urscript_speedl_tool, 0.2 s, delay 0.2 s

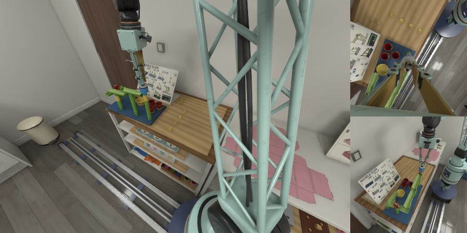R -195 308 651, 0 100 0, -19 0 -98, 23. Base. Head -20 43. Camera 666, 0 68 73, 100 0 0

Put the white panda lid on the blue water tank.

speedl(in_tool([0.004, -0.002, 0.015, 0.00, 0.00, 0.00]), a=5)
rq_move(226)
set_base([0.000, 0.000, 0.00])
set_head([0.00, 0.00])
